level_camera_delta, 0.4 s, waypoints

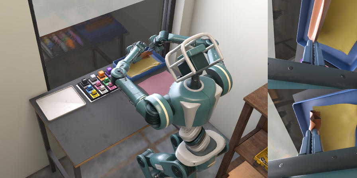R 158 1389 1807, -34 84 43, 50 55 -68, 2. L 6 1389 1692, -33 84 44, 50 55 -67, 2. Base. Camera 1493, 2 70 71, 100 -3 0

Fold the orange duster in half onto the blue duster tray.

R513521482493500495498 L513521483493500495498 B500500500
